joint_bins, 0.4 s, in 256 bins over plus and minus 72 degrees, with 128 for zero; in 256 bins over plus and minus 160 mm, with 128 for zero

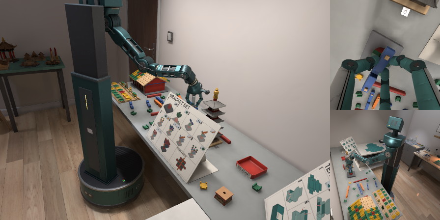R joints 86 43 54 32 -69 130, 176 -576 139, 4 -3 -100, -76 64 -5, 21, tips 0 -21 153, 15 9 152, -16 9 151. Torso joints 704. Base. Camera -997 -1025 729, 78 43 -45, 51 -86 5

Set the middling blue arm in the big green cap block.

128 129 124 129 130 126 11 128 128 128 128 128 128 128 128 128 128 128 128 128
